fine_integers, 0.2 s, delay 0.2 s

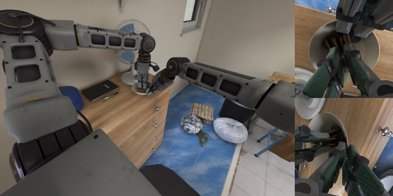R 483 395 81, -2 60 -80, 3 -80 -60, 6. L 482 461 93, -4 7 -100, -85 -52 -1, 11. Camera 89 62 455, 56 52 -64, 68 -74 0
48255,39548,8083,-24999,-392,115,630,48219,46142,9312,-27017,15076,1054,1129

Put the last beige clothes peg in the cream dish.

48154,39573,8143,-24983,-398,107,0,48134,46216,9291,-26961,15035,1010,2629
